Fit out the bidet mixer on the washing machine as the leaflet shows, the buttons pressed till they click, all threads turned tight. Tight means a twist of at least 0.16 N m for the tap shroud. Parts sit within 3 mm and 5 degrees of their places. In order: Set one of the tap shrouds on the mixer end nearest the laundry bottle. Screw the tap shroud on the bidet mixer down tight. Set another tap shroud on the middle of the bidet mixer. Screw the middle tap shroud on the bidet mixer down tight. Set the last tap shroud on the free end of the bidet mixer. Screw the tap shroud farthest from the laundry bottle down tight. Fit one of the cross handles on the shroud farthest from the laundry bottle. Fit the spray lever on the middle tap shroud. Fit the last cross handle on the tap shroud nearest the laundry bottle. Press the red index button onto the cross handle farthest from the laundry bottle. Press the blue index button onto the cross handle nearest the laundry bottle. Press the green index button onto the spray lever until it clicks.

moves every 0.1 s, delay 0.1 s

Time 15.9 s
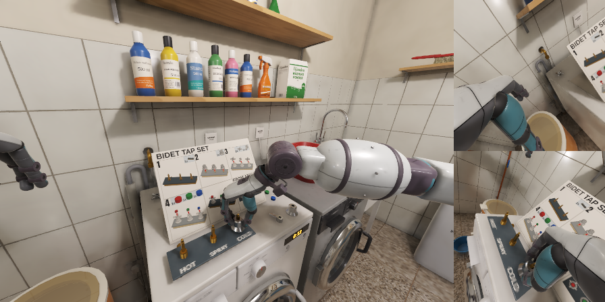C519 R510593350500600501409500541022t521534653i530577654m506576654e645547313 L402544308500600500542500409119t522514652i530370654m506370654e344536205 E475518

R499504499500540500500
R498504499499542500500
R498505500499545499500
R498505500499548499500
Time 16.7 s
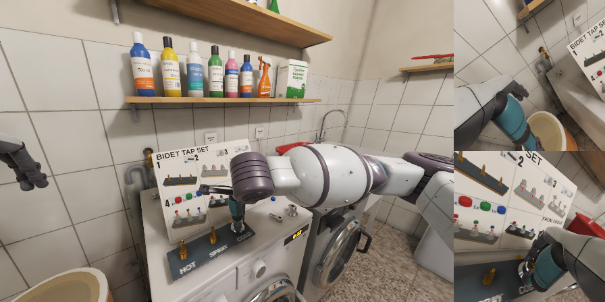C519 R510594350498600501518499598022t520534653i530577654m506577654e624547331 L402544308500600500542500409119t522514652i530370654m506370654e344536205 E475518

R498504501499531498500e464479518 Le499498500
R498504500499516499500e480486509
Re492495503 Le500497498
hold
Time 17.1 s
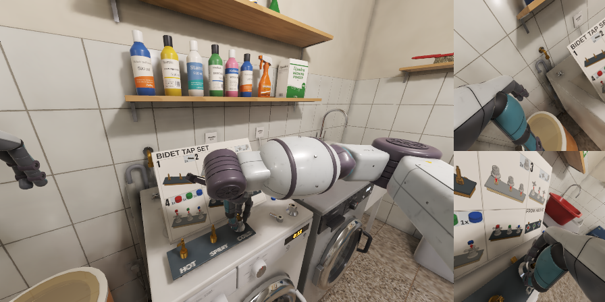C519 R510593350499600501552499585022t519535653i530577654m506578654e609539339 L402543308500600500542500409119t522514652i530370654m506370654e344535205 E475518

hold
Rt503514497i499492498m500495499e500499500
R499503500499499500500t500502500i500499500m500499500e501494499
R499501501499495500500t500499500i500501500m500501500e506494497
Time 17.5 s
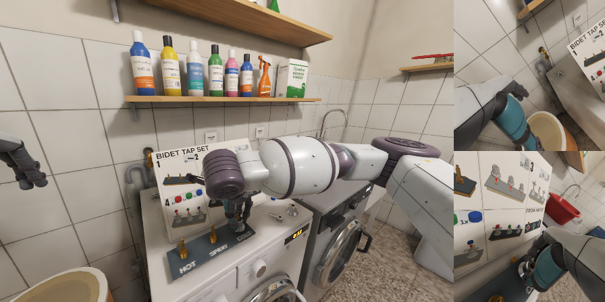C519 R510593350500600501552499585023t519534653i530577654m506578654e609539339 L402543308500600500542500409119t522514652i530370654m506370654e344535204 E475518

R500500501500490501500
R500500500500480501500t501500500i500501500m500501500
R501500499500469501500t501500500i500501500m500501500e534502481
R501500499499458501500t500497500i500504500m500504500
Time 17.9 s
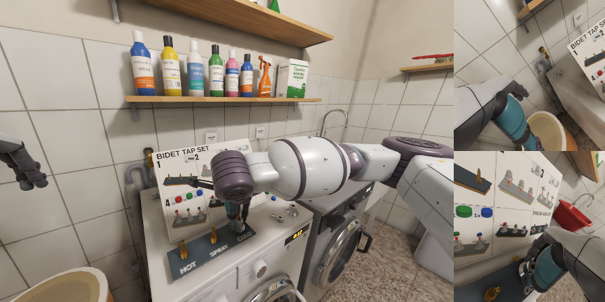C519 R510593350500600500532500595027t519532653i530579655m506579654e614538337 L402544308500600500542500409119t522514652i530370654m506370654e344535204 E475518

R501499499499450501500t499496500m501504500e556507463
R501498499500449502500m500503500
R501499499500452503500t501501500i500502500m500502500
R501500500500456503500
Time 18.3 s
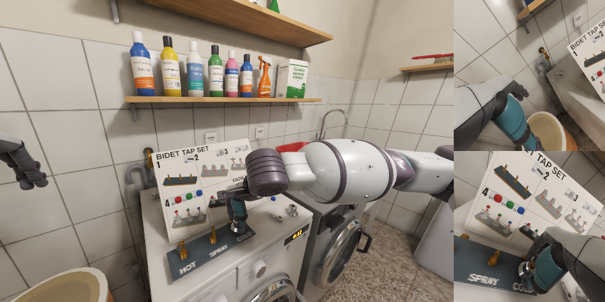C519 R510594349502600500463501593034t519529653i530583655m506583654e633541324 L402544308500600500542500409119t522514652i530370654m506370654e344536204 E475518

R500499501500459502500t502502500e527504475
R501500500499461502500i499501500
R501499500499462502500
R501499501499463502500
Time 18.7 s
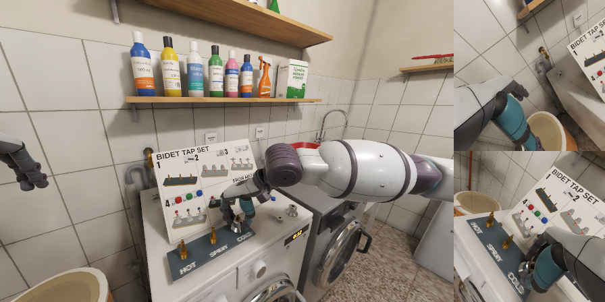C519 R510594349501600501416500555033t521531653i530584655m506584654e644543314 L402545308500600500542500409119t522514652i530370654m506370654e344536204 E475518

R500499501499463502500
R500500501499463501500e492500508
R500500501499462500500
R500499500499460500500
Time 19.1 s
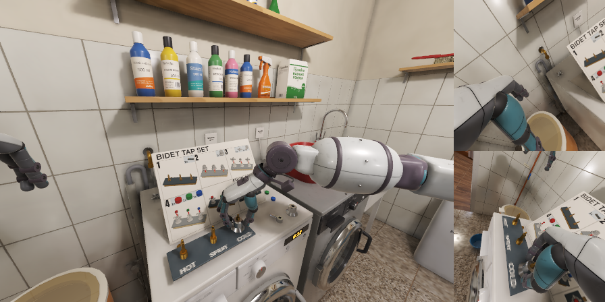C519 R511594349500600502400500503033t521531653i529584655m506584654e644545314 L402544308500600500542500409119t522514652i530370654m506370654e344536204 E475518

R500499500499457500500e476502523
R500499501499454500500
R500499501499451499500e462501531
R500499501499448499500
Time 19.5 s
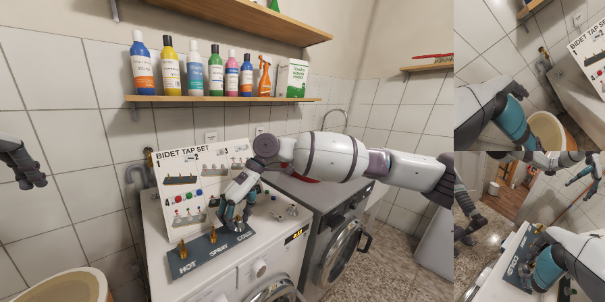C519 R511593349499600502418500442033t521531653i529584655m506584654e635545323 L402543308500600500542500409119t522514652i530370654m506370654e344535204 E475518

R500499501499446499500e451499533
R500500501499446498500e450491530
R499499501500446498500
R499499501500446498500e453494523
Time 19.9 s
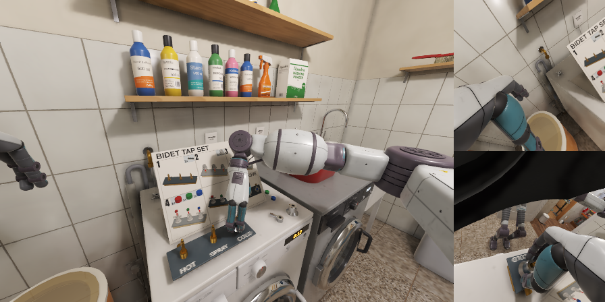C519 R511594350498600501483500401033t521531653i529584655m506584654e617545335 L402544308500600500542500409119t522514652i530370654m506370654e344536204 E475518

R499500500500446498500e457480518
R499499501501447498500e461459512 Le499499499
R499497501501454498500e467451506 Le500499500
R500498500501463498500e476455501
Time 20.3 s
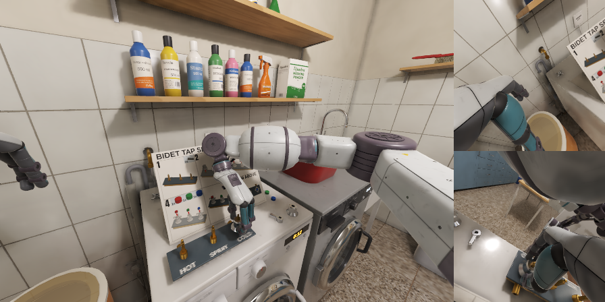C519 R511594350498600500558501418033t521531653i529584655m506584654e600536342 L402544308500600500542500409119t522514652i530370654m506370654e344535204 E475518

R500498500501478498500e484472500
hold
hold
hold
